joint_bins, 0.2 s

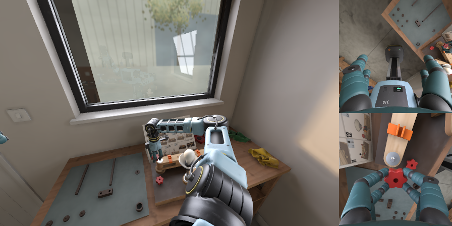R joints 25 88 -38 98 -93 78 41, 400 -491 980, -1 1 -100, -84 54 1, 26, tips 19 -20 131, 19 22 131, -19 21 131, -19 -20 131. L joints 139 -9 -109 35 -39 115 -42, 448 -23 1402, 0 0 -100, 0 -100 0, 112, tips 19 66 131, 19 -66 131, -19 -66 131, -19 66 131. Torso joints 794. Base. Camera 96 -85 1525, 41 -80 -44, -89 -46 0

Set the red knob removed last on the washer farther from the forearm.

128 127 128 127 128 129 125 25 128 128 128 128 128 128 128 128 128 128 128 128 128 128 128 128 128 128 128 255 128 128 128 128 128 128 128 128 128 128 128 128 128 128 128 128
